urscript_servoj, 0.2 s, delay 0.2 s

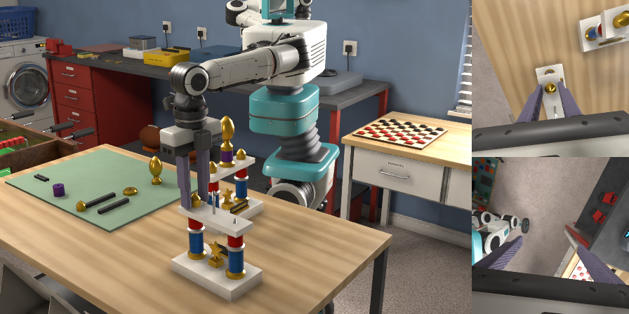R joints 105 6 68 127 65 97 43, 138 -507 1093, 0 0 -100, 0 -100 0, 128. L joints 69 133 -82 70 -74 88 96, -14 755 1028, 0 0 -100, -37 -93 0, 37. Torso joints 396. Base. Camera -508 1646 1506, 38 -85 -35, -92 -40 -1
servoj([1.8342, 0.1039, 1.1786, 2.2132, 1.1412, 1.6912, 0.7459]) # right
rq_move(0) # right
servoj([1.2039, 2.3268, -1.4371, 1.2226, -1.2906, 1.5327, 1.6736]) # left
rq_move(182) # left
set_torso([0.396])
set_base([0.000, 0.000, 0.0000])

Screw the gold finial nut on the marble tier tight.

servoj([1.8339, 0.1041, 1.1796, 2.2140, 1.1421, 1.6905, 0.7454]) # right
servoj([1.1445, 2.3349, -1.4571, 1.2253, -1.2262, 1.4876, 2.5564]) # left
